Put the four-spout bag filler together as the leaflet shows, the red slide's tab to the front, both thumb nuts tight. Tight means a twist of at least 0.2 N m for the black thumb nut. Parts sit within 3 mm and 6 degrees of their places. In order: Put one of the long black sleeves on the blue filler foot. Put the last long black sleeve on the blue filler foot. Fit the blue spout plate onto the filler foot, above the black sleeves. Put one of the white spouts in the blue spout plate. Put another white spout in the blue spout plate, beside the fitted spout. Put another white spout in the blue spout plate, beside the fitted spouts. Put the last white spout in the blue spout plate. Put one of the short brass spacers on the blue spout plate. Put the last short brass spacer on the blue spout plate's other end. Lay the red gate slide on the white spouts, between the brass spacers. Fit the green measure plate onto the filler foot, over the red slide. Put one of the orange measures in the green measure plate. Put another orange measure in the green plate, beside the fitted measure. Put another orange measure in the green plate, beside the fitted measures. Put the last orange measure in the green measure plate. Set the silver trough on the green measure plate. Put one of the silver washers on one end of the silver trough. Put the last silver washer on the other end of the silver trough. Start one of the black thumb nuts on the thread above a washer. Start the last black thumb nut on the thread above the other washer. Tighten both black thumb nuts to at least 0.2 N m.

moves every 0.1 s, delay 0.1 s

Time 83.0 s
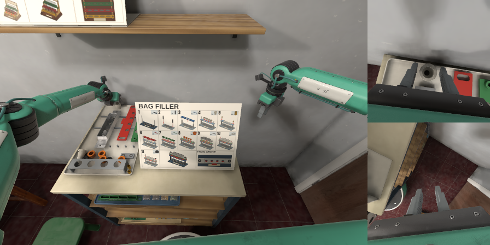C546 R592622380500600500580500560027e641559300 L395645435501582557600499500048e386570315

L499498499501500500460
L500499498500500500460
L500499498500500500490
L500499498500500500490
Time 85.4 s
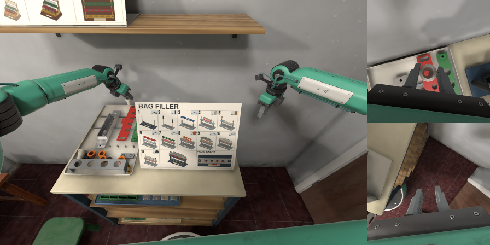C546 R592622380500600500580500560027e641559301 L422626424519589542588503454037e383558314

L554477477496529499500
L554477477497528498500
L553477478498527497500
L547482480499525496500e516499508
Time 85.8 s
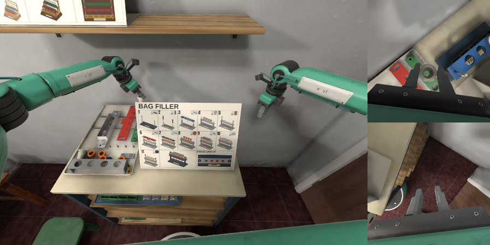C546 R592622380500600500580500560027e641559301 L445617415534590526562500422037e386556316

L542488481500523496500
L544497480502523495500
L549504478502525493500
L550507478503526492500
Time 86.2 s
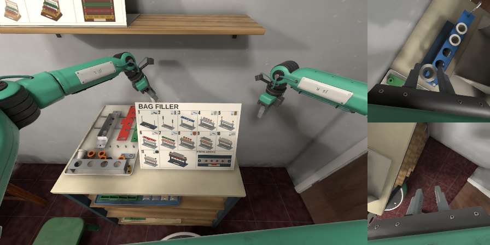C546 R592622380500600500580500560027e641559301 L465614407546588513531498405037e391557319

L546508480503523492500
L533507484503517494500
L520505490502510495500
L508502495501505497500
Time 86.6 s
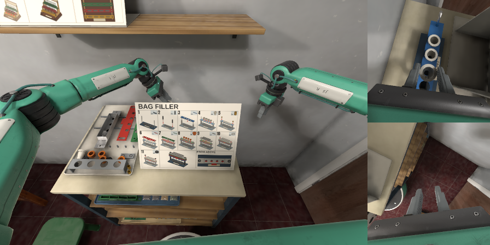C546 R592622380500600500580500560027e641559300 L482617400556583501501500400037e398564322

hold
hold
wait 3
L498499499
hold
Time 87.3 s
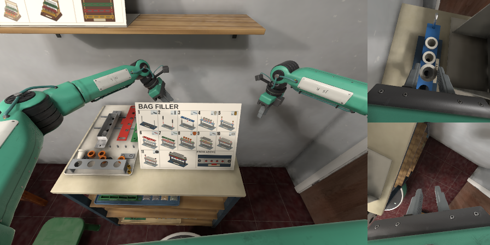C546 R592622380500600500580500560027e641559300 L483618400558582500498501400037e399566322

hold
hold
L499508498
L499516498
L499521499
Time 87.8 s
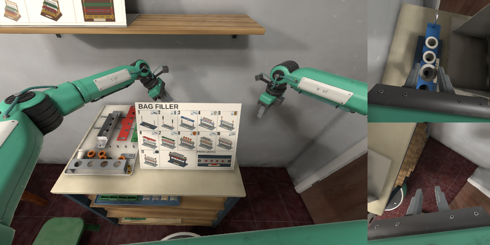C546 R592622380500600500580500560027e641559301 L483619400558582500498501400037e399567322

L499519499
L499516498
L498511498
L498505499
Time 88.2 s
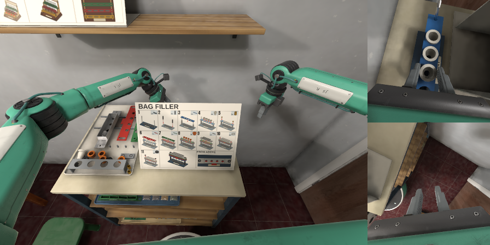C546 R592622380500600500580500560027e641559300 L483627400558582499498501400037e400571322

hold
hold
L499499499500500500510
L499499499500500500508
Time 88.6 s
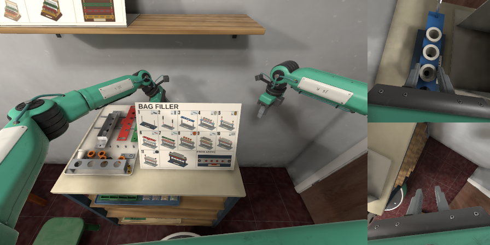C546 R592622380500600500580500560027e641559301 L483629400558582500498501400037e400572322

hold
hold
L499497498
L496490497501501500500
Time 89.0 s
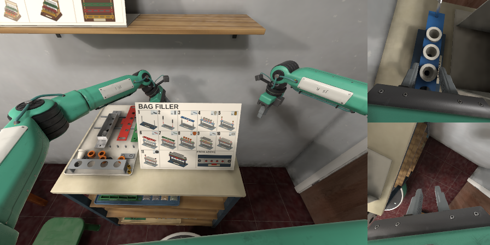C546 R592622380500600500580500560027e641559300 L483629400558582500498501400045e400572322

L490482495502504501500
L477480489503509504500
L465482482503514506497
L454485478503518506500e476485490
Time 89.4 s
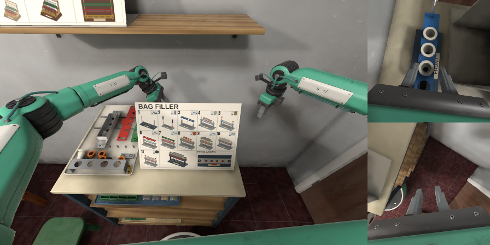C546 R592622380500600500580500560027e641559300 L478623398555583498492503400045e396569321

L451486476503521506500
L453491477503520506500
L457497478502519505500
L455506477501520505500
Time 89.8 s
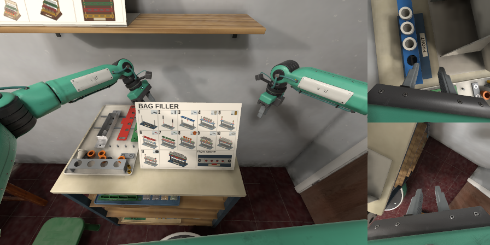C546 R592622380500600500580500560027e641559301 L459618389546588489465507407042e385563316

L452512476501521505500
L450515475501522504500
L449515475500522504500
L449515474499522504500e484500487
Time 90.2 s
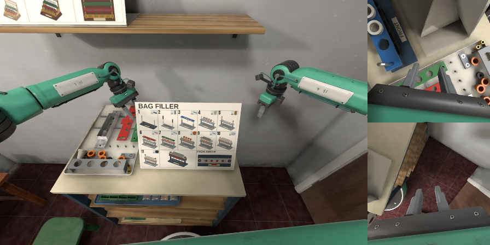C546 R592622380500600500580500560027e641559301 L440622379535591479439505421042e376563309

L449514475498523503500
L449514475498523502500
L448515475497522501500
L448514475496522501500
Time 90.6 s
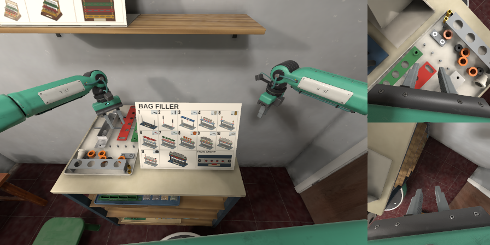C546 R592622380500600500580500560027e641559301 L418629369522592468416501446042e368564302

L449514475496523501500
L450514474495523500500
L450513475494522499500e491502490
L452512477494520499500e492501490
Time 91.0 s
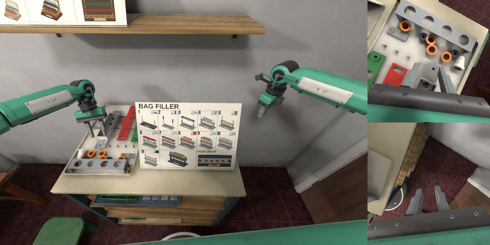C546 R592622380500600500580500560027e641559301 L397635359509590457403499476042e362566296

L457511479495518499500e493502491
L469510484496513499500e497503497
L482508490497508499500
L492504495498504500500
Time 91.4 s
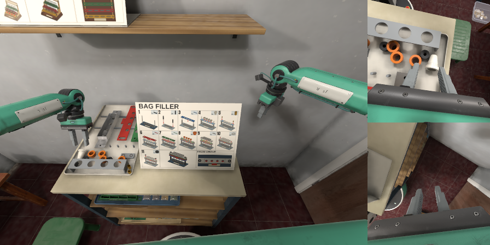C546 R592622380500600500580500560027e641559301 L380641350500586450400500501042e358566291

hold
hold
hold
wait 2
L501499500
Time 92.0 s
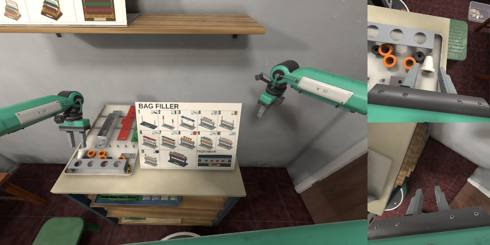C546 R592622380500600500580500560027e641559301 L377642349498585448400500505042e358566291

hold
hold
hold
L500505499
L500512498
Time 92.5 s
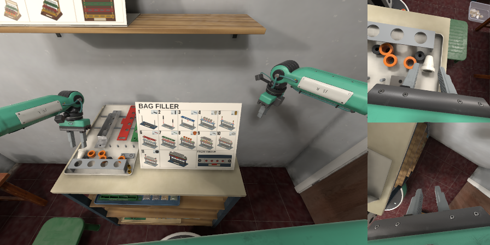C546 R592622380500600500580500560027e641559301 L378642350498585448400500504042e358566291

L500518498
L500520499
L500516499
L500510499
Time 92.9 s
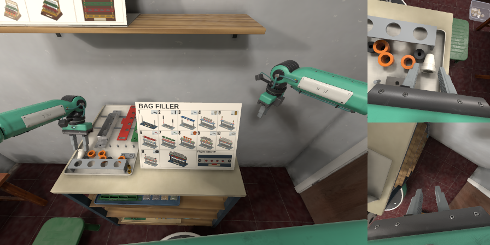C546 R592622380500600500580500560027e641559301 L378648349498585448400500504042e359570292

L500504499
hold
L500499499
L500499499500500500460
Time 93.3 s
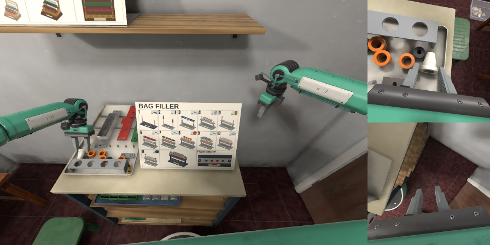C546 R592622380500600500580500560027e641559301 L378651349498585448400500504042e360571293

L500499499500500500460
L500499499500500500465
hold
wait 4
L500489499
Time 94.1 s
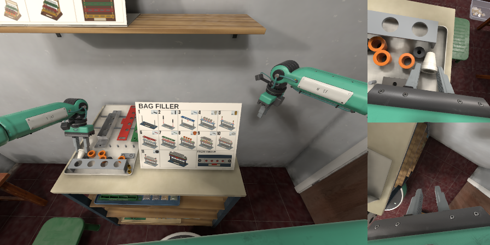C546 R592622380500600500580500560027e641559301 L377651349498585448400500504034e360571293

L500480499502500501500
L501479500508499502500
L501485501515498503500
L500490503523496504500
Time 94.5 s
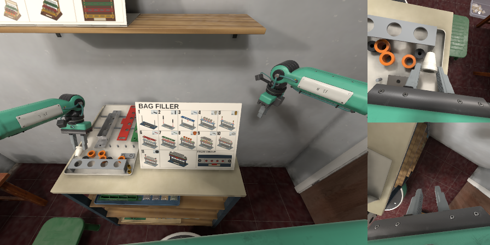C546 R592622380500600500580500560027e641559301 L378645350496589455400498504034e357568290

L500495504528495505500
L500497505530495505500
L500499505530495505500
L501500505531494504500
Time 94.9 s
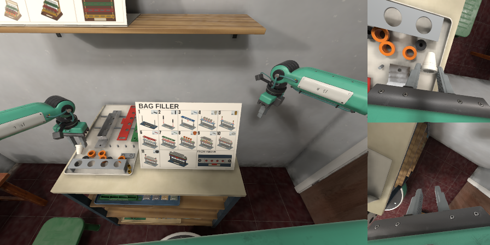C546 R592622380500600500580500560027e641559301 L378643352490599493401490494034e348564276

L501500504531495502500
L501499504531495502500
L501499504531495501500
L501499504531496501500
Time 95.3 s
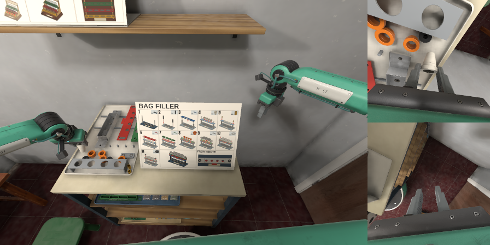C546 R592622380500600500580500560027e641559301 L378643354485592536402491481034e341565260

L501498503529496500500
L502499501523497500500e497503486
L501501500515499500500
L501501501507500500500
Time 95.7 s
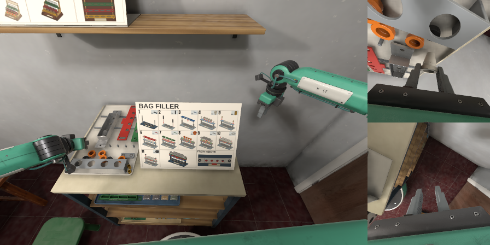C546 R592622380500600500580500560027e641559301 L379643356482573566403499474034e339567250

hold
hold
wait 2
L500499499501500500500
L499500499
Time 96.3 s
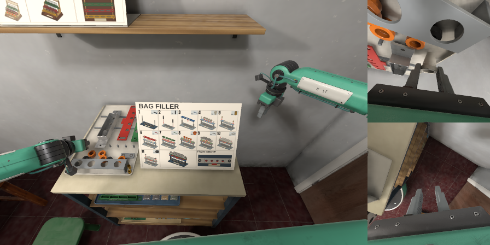C546 R592622380500600500580500560027e641559301 L379644356482571568403500474034e339568249

hold
hold
hold
L500503499
L500506499
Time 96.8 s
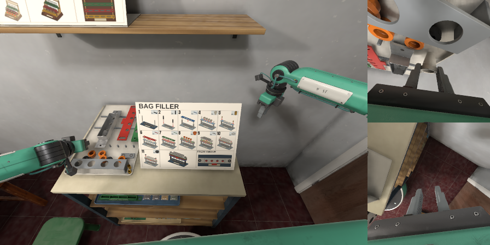C546 R592622380500600500580500560027e641559301 L378644356482570569403500474034e339568249

L500506499
L500504499
hold
hold
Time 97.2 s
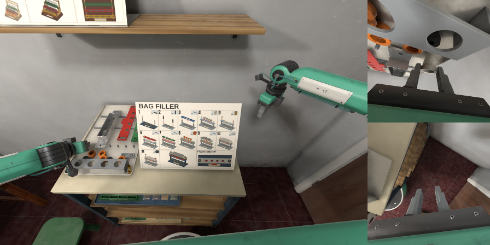C546 R592622380500600500580500560027e641559301 L378646356482570569403500474034e339569249

L500500500500499500500
hold
L500500500500500500516
hold
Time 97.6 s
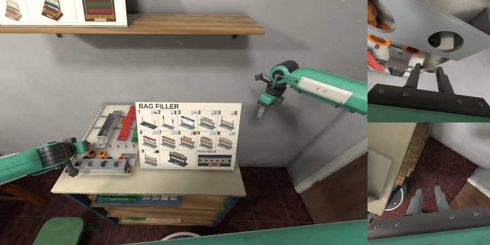C546 R592622380500600500580500560027e641559301 L378646356481570569404500474036e339569250

hold
hold
L501493498
L501483499499500499500
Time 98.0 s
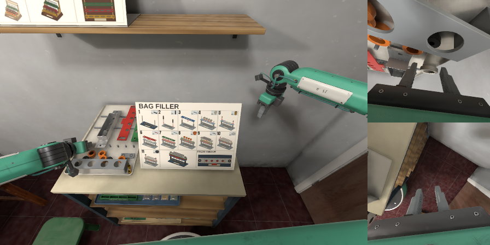C546 R592622380500600500580500560027e641559301 L378647356482570569403500474050e339569250

L500480500494499497500
L499487500484497494497
L499495499476496492500
L500499499471496490500
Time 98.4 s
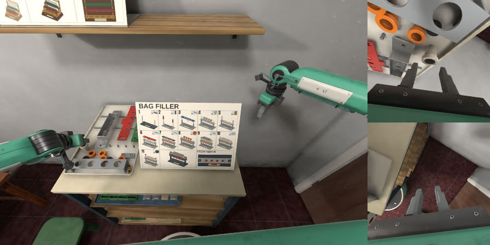C546 R592622380500600500580500560027e641559301 L378641356485581557404502471047e339566250

L501501499469496490500
L502500498468495490500
L502500497472495491500
L502501498480497494500
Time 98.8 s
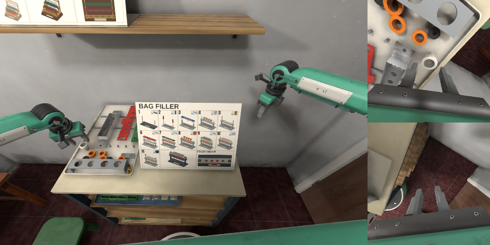C546 R592622380500600500580500560027e641559301 L378641356496599516407502464047e342564263

L501502498488498497500
hold
hold
L500499498500500500500
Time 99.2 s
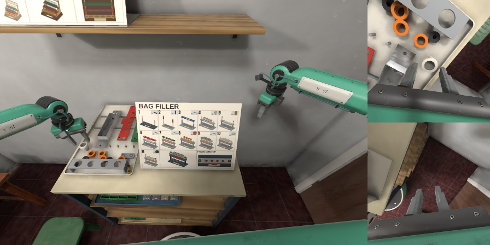C546 R592622380500600500580500560027e641559301 L378642356500600501408500462047e345565271

hold
hold
L499505499
L499510498e502502504
L499511498e502502504
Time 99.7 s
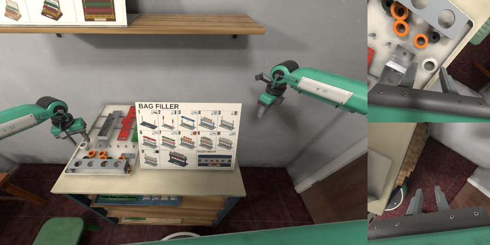C546 R592622380500600500580500560027e641559301 L378643355500600501408501462047e345565271

L500508499500500500500e502502504
Le502502504
hold
L501499499500500500460
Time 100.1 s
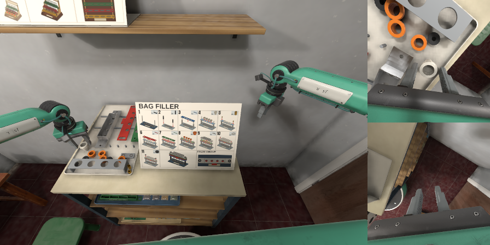C546 R592622380500600500580500560027e641559301 L378647355500600500408500462047e346566271

L500499499500500500460
L500499499500500500464
hold
hold
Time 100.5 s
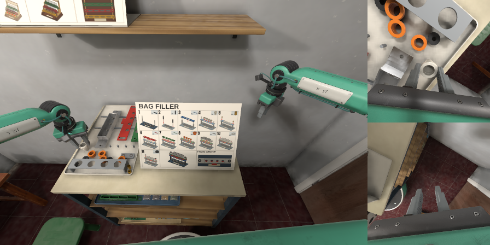C546 R592622380500600500580500560027e641559301 L378647355500600500408500462035e346566271

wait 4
L503488500
L508476503500499500500
L522471510500497500500
L536473516500496500500
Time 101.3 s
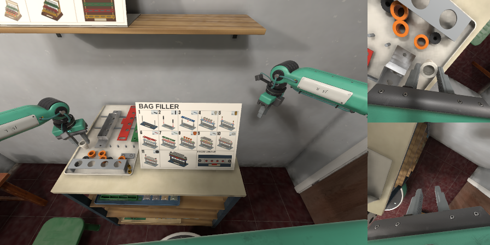C546 R592622380500600500580500560027e641559301 L380642356500600500408501461035e346564272

L545475522500495500500
L547477523500495500500e522491538
L548477523500495500500
L548477522500494500500
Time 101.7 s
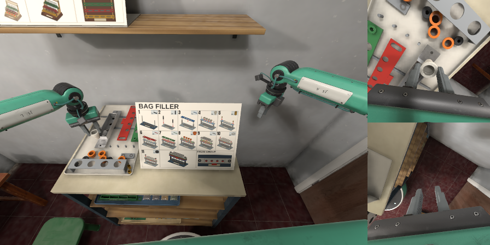C546 R592622380500600500580500560027e641559301 L397631364500600500411500455035e352561284

L548477522501494500500
L547478522501495500500
L548480522500495500500
L549481523500494500500
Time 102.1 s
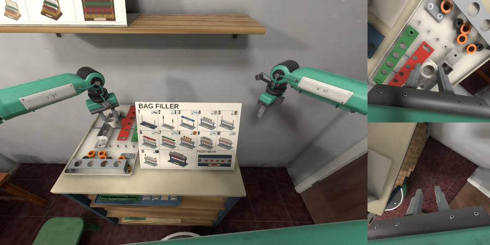C546 R592622380500600500580500560027e641559301 L417622374500600500415500448035e363558298

L549483524501494500500
L549485524501494500500
L550487523501494499500e546495532
Re498501503 L550489523501494499500e548494529
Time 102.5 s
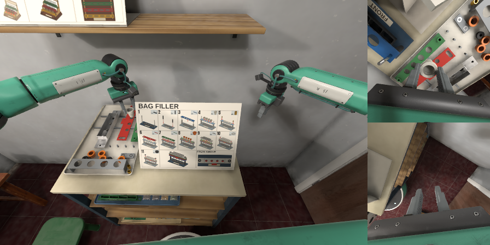C546 R592622380500600500580500560027e641559301 L437615385500600500420500441035e379556312

L547492522501495500500
L543496520500495500500
L537503518501496500500
L531513514501497500500
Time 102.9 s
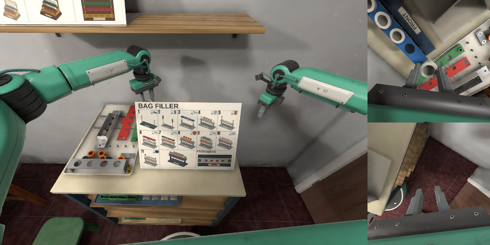C546 R592622380500600500580500560027e641559300 L458611395500600500425500434035e398554322

L523517510501497500500
L516515507
L507509503501499499500
hold
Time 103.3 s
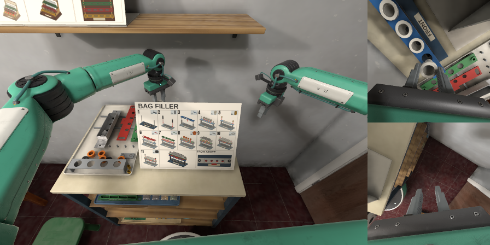C546 R592622380500600500580500560027e641559300 L469618400500600500427500431035e410557326

L499499498500500500500
hold
hold
L500508498
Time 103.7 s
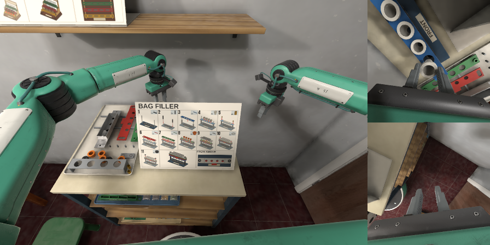C546 R592622380500600500580500560027e641559301 L469619400500600500428500431035e411558327

L500516498
L500521498
L499519499
L499516498
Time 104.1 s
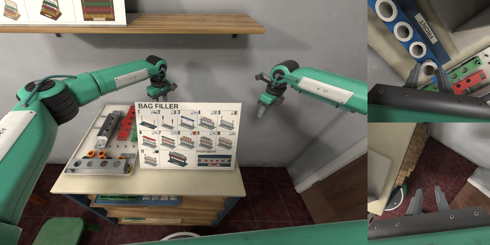C546 R592622380500600500580500560027e641559300 L470624400500600500428500431035e412561327

L499511498
hold
L500503498
hold
